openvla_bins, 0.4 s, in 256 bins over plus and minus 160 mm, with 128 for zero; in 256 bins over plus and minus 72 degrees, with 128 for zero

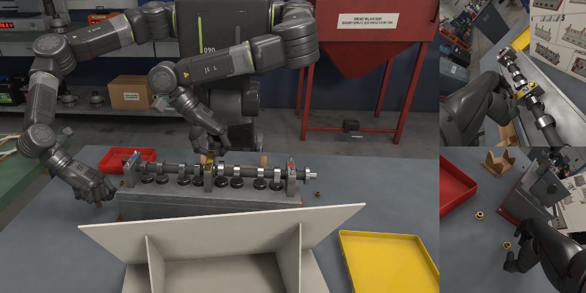R -339 152 874, 3 86 50, 99 4 -13, 23, tips 16 21 106, 17 73 108, 7 43 74, -10 40 66, -22 39 59. L -21 25 795, 2 87 50, -98 -7 17, 2, tips 18 -34 105, 18 -58 108, 7 -43 71, -10 -40 63, -21 -39 56. Base. Camera 582, -2 -86 -50

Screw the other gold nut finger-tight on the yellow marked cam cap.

128 128 128 128 128 128 61 128 128 128 128 128 128 128 128 128 128 128 128 128 128 128 130 129 126 130 193 166 0 128 127 128 128 129 128 128 128 125 128 128 126 128 128 126 128 128 128
